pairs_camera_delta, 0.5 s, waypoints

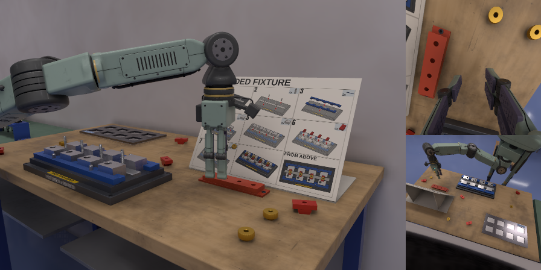R 36 68 697, 2 98 22, -32 21 -92, 42. Base. Camera 1164, -2 -98 -22

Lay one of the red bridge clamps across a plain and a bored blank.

position x=+0 y=+1 z=+0 | base forward=+27 left=-95 turn_left=+2.7
